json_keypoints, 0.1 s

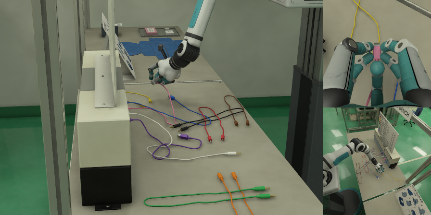R 661 90 95, 42 -62 -66, -79 11 -61, 23, tips 0 -25 147, 23 -8 147, 10 8 146, 13 -17 93, -12 -7 145. Base. Camera 896 2068 716, -12 -93 -35, -99 13 0
{"arm": {"points": [610.7, 165.3, 173.8, 678.1, 88.0, 108.0, 644.0, 92.7, 81.7], "thumb": [0.0, -24.7, 146.8], "index": [22.9, -7.7, 146.7], "middle": [9.9, 8.5, 146.1], "ring": [12.7, -17.1, 93.5], "little": [-11.6, -7.4, 145.2]}, "base": [0.0, 0.0, 0.000]}

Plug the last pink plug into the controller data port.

{"arm": {"points": [614.3, 177.3, 198.3, 689.9, 115.4, 127.2, 667.3, 114.1, 109.9], "index": [22.8, -7.7, 146.7], "middle": [-1.1, -0.8, 138.4], "ring": [12.5, -17.3, 93.7], "little": [0.1, 0.3, 138.0]}, "base": [-0.1, -0.1, 0.000]}
